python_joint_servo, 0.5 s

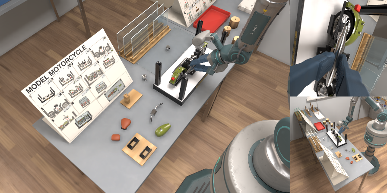R joints 46 47 126 126 38 -80, 480 -292 890, 67 2 -74, 74 -1 67, 10. Torso joints 266. Base. Camera 195 397 1706, 36 -42 -83, -78 -63 -2
arm.servo_j([0.810, 0.815, 2.206, 2.196, 0.667, -1.396])
arm.gripper.move(0.010)
torso.move(0.266)
base.move(0.000, 0.000, 0.000)

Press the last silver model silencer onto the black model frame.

arm.servo_j([0.808, 0.877, 2.185, 2.248, 0.686, -1.455])
arm.gripper.move(0.000)
